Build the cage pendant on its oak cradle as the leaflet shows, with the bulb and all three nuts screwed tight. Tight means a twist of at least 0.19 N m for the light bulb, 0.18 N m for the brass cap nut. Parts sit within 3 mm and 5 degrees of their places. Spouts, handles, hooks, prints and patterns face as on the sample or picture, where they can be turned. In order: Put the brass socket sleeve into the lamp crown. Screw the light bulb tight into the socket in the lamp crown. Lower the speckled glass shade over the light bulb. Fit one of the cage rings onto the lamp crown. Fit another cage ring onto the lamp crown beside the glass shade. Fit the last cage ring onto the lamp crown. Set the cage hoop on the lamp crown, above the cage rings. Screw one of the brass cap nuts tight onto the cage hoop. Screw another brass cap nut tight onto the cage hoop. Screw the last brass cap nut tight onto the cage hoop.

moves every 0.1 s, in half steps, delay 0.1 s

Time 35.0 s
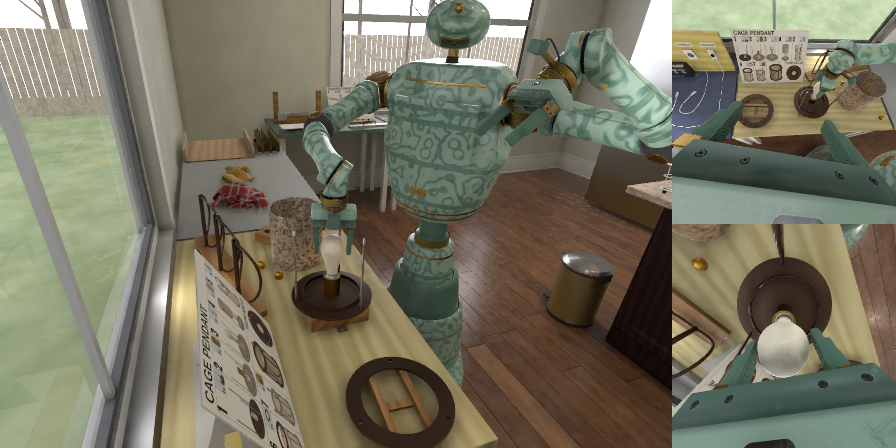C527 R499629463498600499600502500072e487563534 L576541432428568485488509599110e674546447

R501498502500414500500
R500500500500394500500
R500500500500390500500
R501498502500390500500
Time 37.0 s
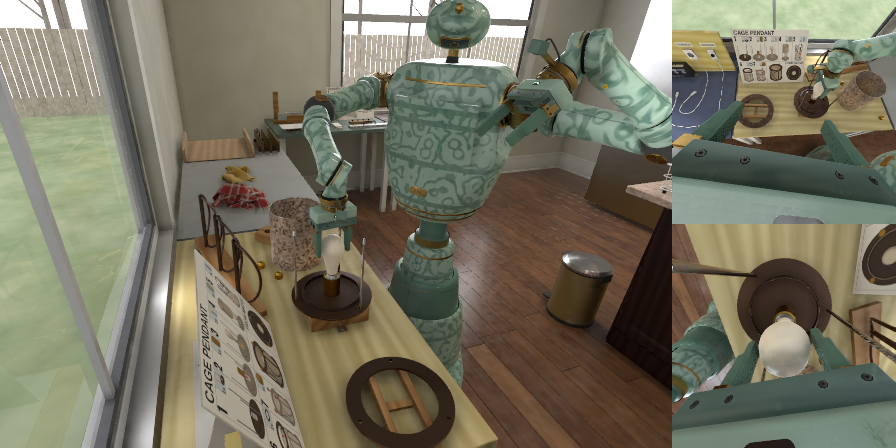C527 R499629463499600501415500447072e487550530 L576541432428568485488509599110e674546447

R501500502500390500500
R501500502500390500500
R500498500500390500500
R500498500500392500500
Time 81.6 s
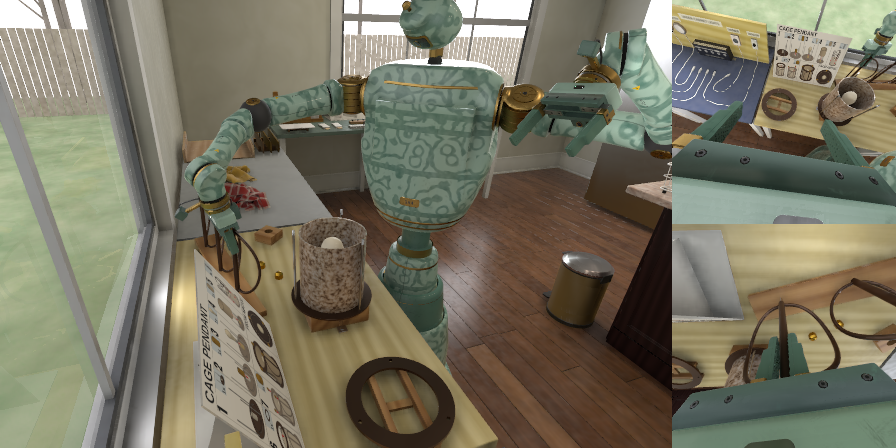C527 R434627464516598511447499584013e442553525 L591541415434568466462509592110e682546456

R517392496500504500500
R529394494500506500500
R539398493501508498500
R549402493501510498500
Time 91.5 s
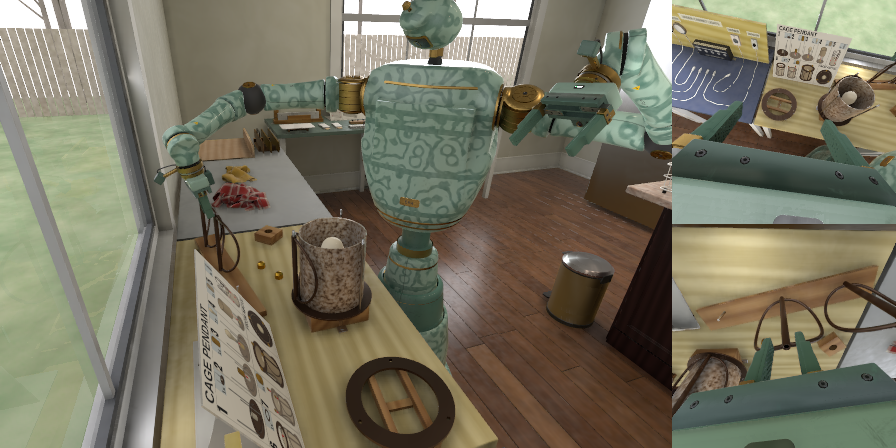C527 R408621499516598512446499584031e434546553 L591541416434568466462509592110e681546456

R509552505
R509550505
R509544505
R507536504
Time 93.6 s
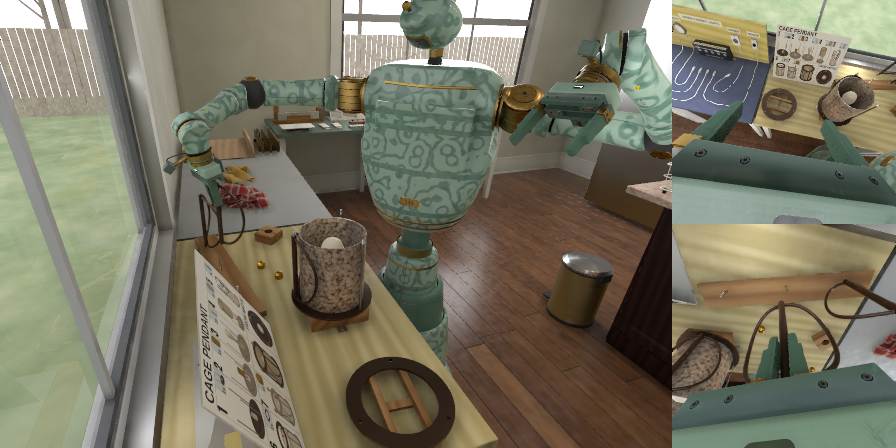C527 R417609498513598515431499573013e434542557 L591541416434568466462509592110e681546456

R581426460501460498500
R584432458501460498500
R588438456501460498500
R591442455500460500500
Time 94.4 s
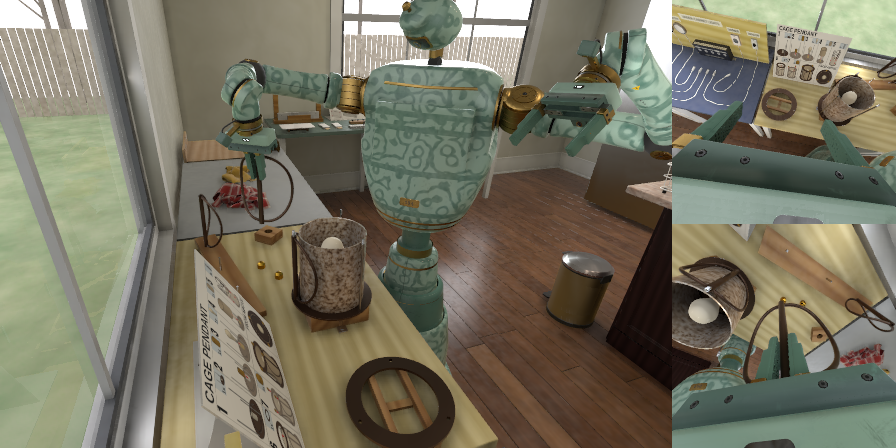C527 R453584479504598521403499525013e437528541 L591541416434568466462509592110e681547456

R596458454501460498500
R595460452500462500500
R595464452500462500500
R593468451500462500500
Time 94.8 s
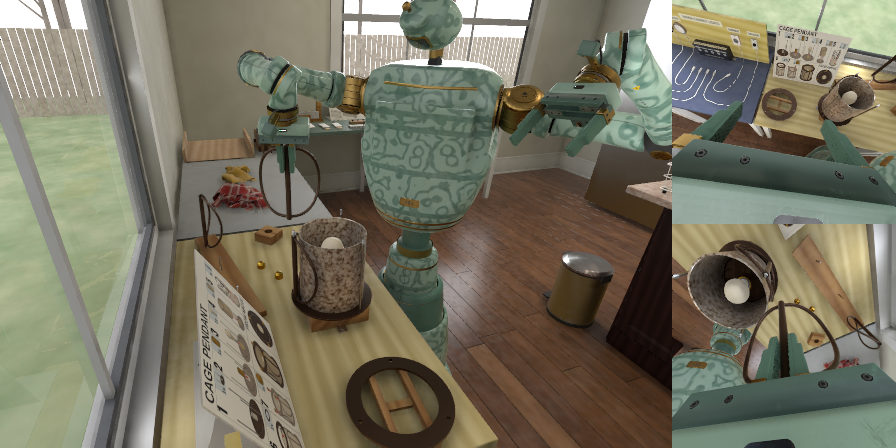C527 R475574468498598522400499492013e446520522 L591541416435568466462509592110e681547456

R592472453500462500500
R592474453500462500500
R591478455500460500500
R587482457501460498500
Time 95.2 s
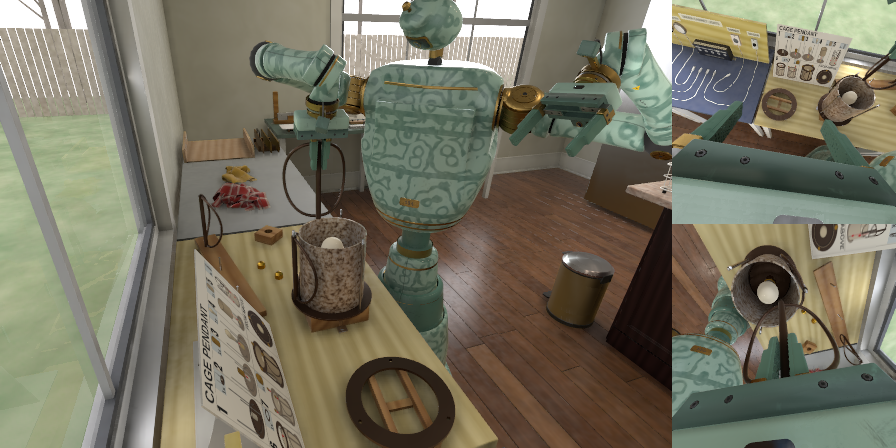C527 R492570459492597521405499468013e456516510 L591541416435568466462509592110e681547456

R583488457500462500500
R577496458498462499500
R570508463498462499500
R559516468500462500500
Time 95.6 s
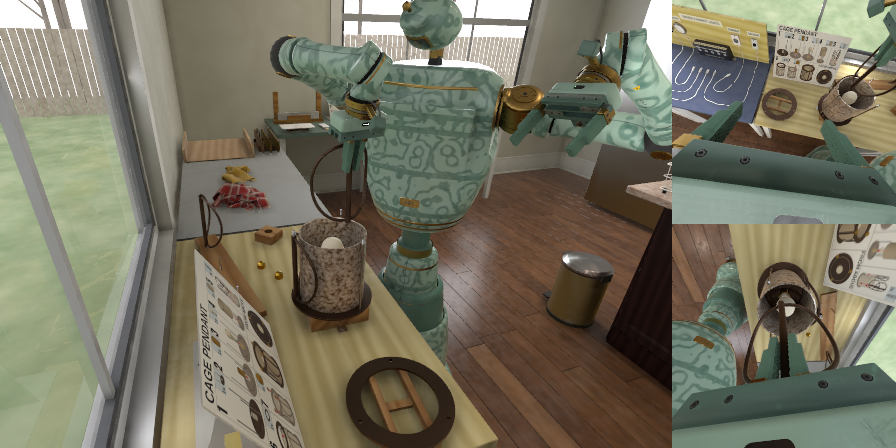C527 R510568450487598518418500442013e471513498 L591541415435568466462509592110e681547456

R539522479500470500500
R521524489500480500500
R508518495500488500500
R501508498500494500500
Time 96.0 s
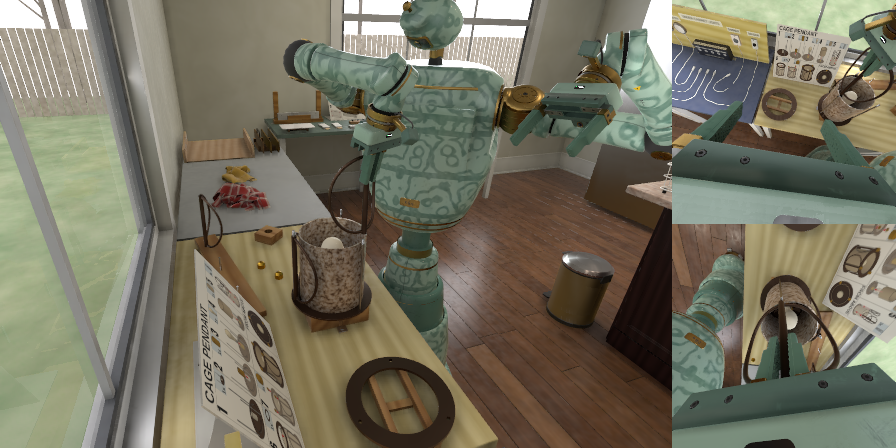C527 R517573446484597515431500427013e479514493 L591541415434568466462509592110e681547456

R500502500500498500500
hold
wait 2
R500498500
R500502500
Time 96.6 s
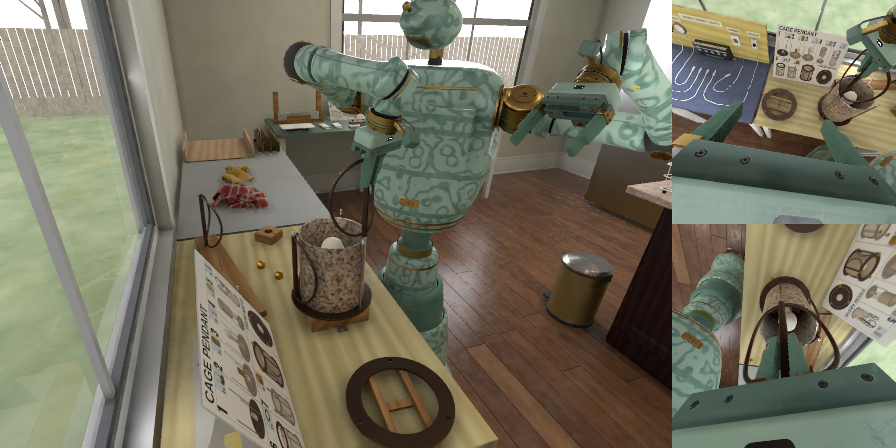C527 R517574445483597515433500426013e480515492 L591541416434568466462509592110e681547456

R502508501501500503500
R502508501
R500508500
R500508500
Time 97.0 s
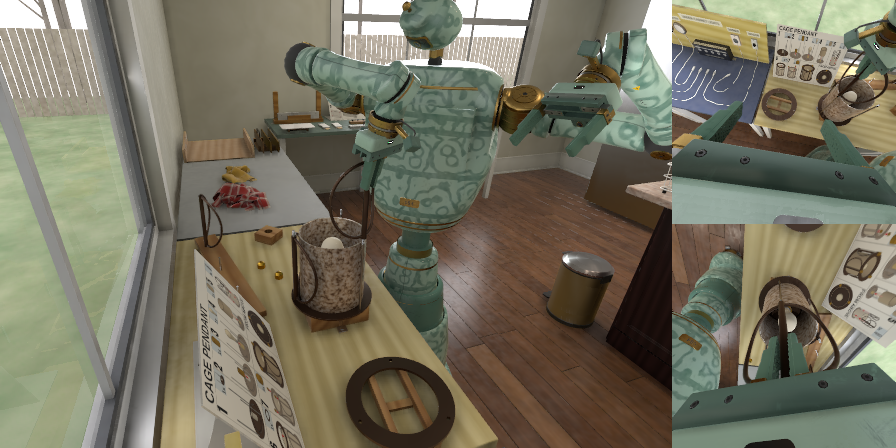C527 R518576445482597515433500426013e480516492 L591541415434568466462509592110e681547456

R499508502
R501508503
R500508500
R500508500
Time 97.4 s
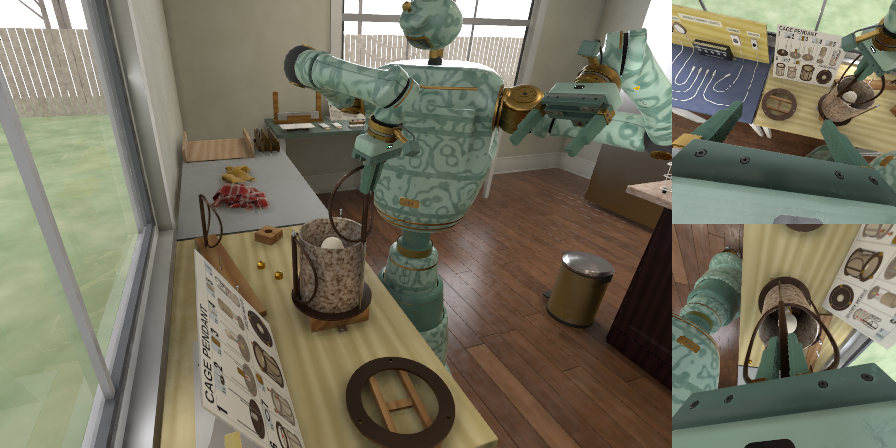C527 R517578445482597515433500426013e480517491 L591541416434568466462509592110e681547456

hold
R501500503
hold
hold
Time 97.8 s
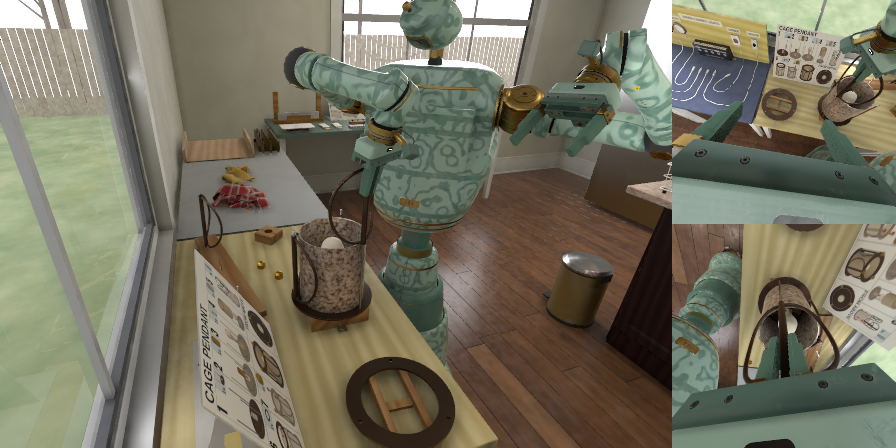C527 R517579445482597515433500426013e480518491 L591541415434568466462509592110e681547456

R500498500
hold
hold
R501522503
R501546503
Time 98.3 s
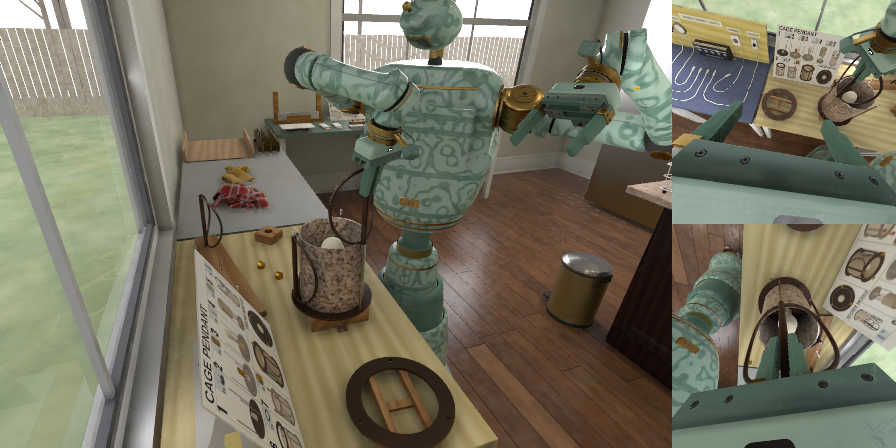C527 R517579445483597516433500426013e480518491 L591541416434568466462509592110e681547456

R500568500
R500576500
R502582501
R501582503
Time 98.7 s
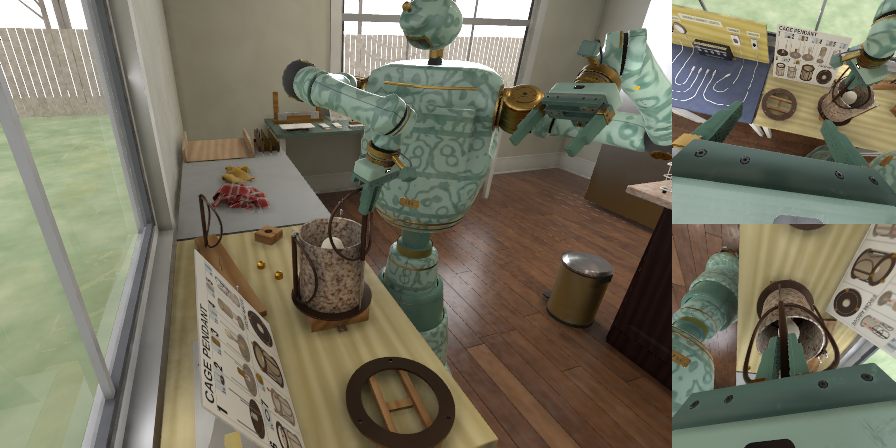C527 R517593445482597515433500426013e479526489 L591541415434568466462509592110e681547456

R501580503
R500580500e500560496
R500582500e506562494
R501580503
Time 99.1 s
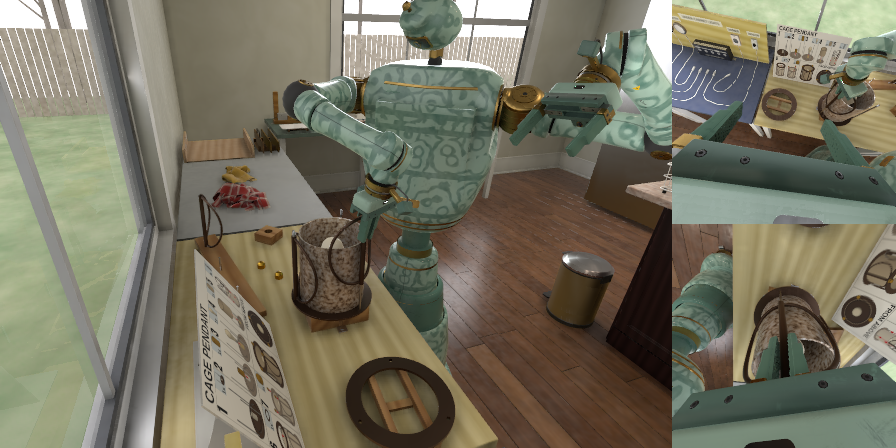C527 R518611445482597515433500426013e479538487 L591541415434568466462509592110e681546456

R501568503
R500552500
R502536501
R501522503
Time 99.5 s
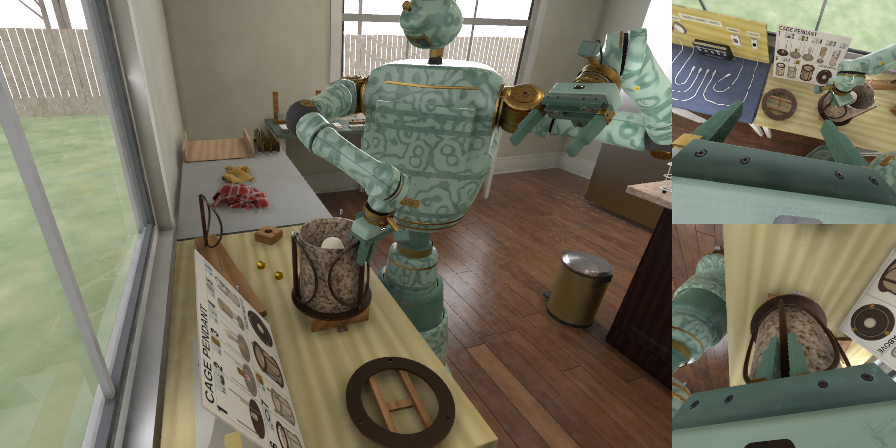C527 R518626445483597515433500426013e480548487 L591541415434568466462509592110e681546456

R502510501
R500502500500500500510
R500502500500500500507
hold
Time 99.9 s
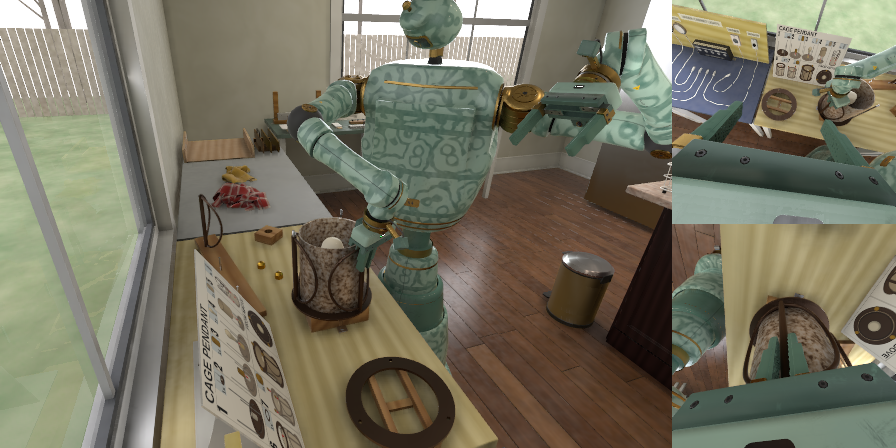C527 R518629446483597515433500426023e481550487 L591541416434568466462509592110e681546456

hold
R501496503
R503480499
R506464494
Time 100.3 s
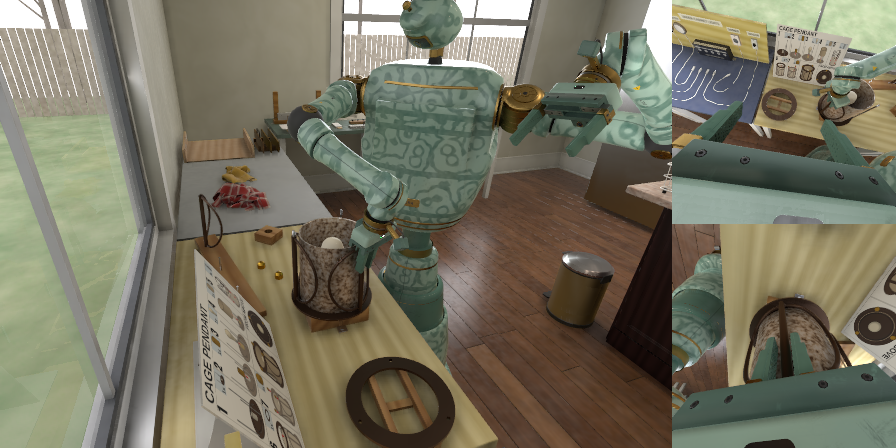C527 R518629446483597516433500426020e481550487 L591541416434568466462509592110e682546456

R510448492
R511444493
R509446494
R508458495
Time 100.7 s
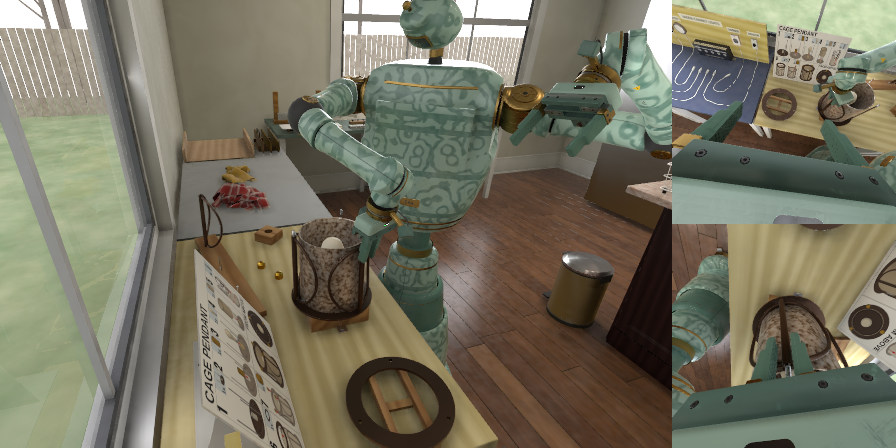C527 R519620444483597515433500426020e482544486 L591541416434568466462509592110e682546456

R504476498
hold
hold
hold
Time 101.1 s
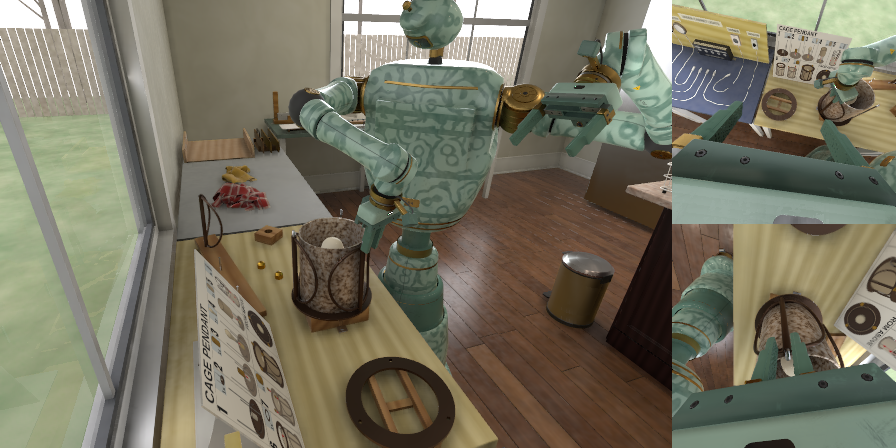C527 R520614443483597515433500426020e482540486 L591541416434568466462509592110e682546456

R499480502
R497458505500504500511
R482438515500516500500
R462432528500528500500
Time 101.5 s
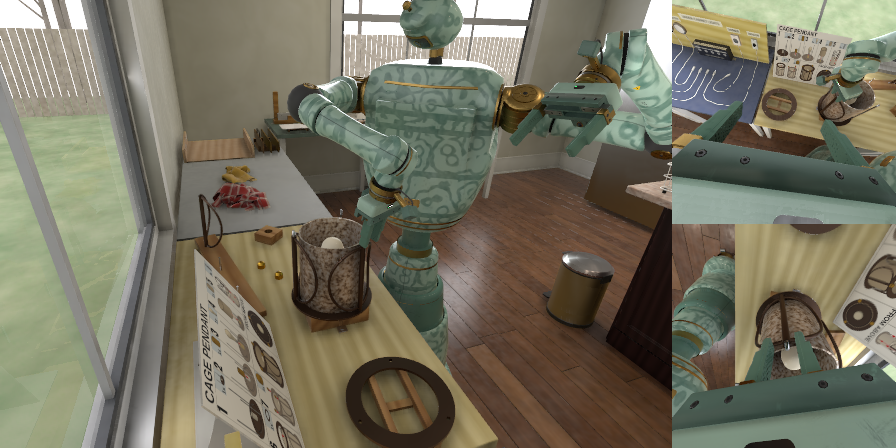C527 R520608444483597516431500427031e482538486 L591541415434568466462509592110e681546456

R439440542500534500500
R423454553500536500500
R414470560501536498500
R410480562501536498500e415498570
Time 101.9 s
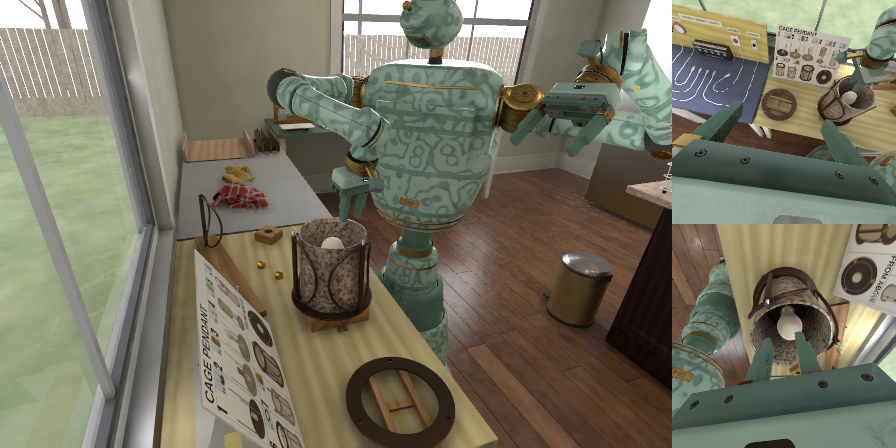C527 R506597453488597519416499446031e468530494 L591541416434568466462509592110e682546456

R410488562500534500500e422502574
R410494562500532500500e428504580
R409496564500532500500e434502584
R409498564502532501500e442504587
